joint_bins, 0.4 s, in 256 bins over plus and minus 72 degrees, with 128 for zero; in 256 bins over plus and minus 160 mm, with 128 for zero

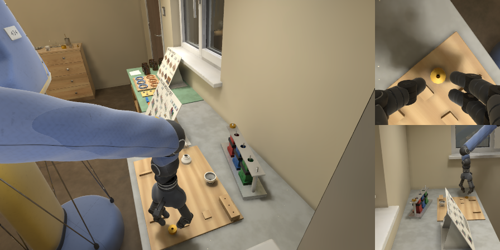R joints 85 76 -120 107 -57 -11 -19, 532 -591 815, -1 -1 -100, -73 69 1, 36, tips 0 -30 176, 15 28 178, -15 29 178. Torso joints 842. Base. Camera 462 -1011 1471, 27 79 -54, 94 -34 -4

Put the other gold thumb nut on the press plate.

128 128 127 128 129 129 127 60 128 128 128 128 128 128 128 128 128 129 128 128 128
